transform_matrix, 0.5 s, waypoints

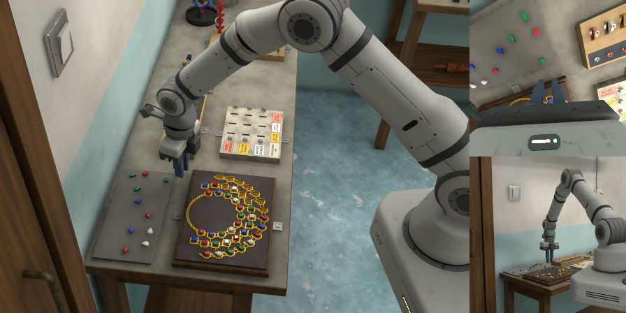R 549 -334 59, 0 0 -100, -53 -85 0, 15. Base. Camera 597 565 995, -14 -70 -70, -99 16 3
matrix: 0.846 -0.533 -0.004 0.549 -0.533 -0.846 0.000 -0.334 -0.004 0.002 -1.000 0.059; gripper: 0.015
base: 0.000 0.000 0.000

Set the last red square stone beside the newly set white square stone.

matrix: 0.725 -0.689 -0.001 0.631 -0.689 -0.725 0.000 -0.370 -0.001 0.001 -1.000 0.036; gripper: 0.018
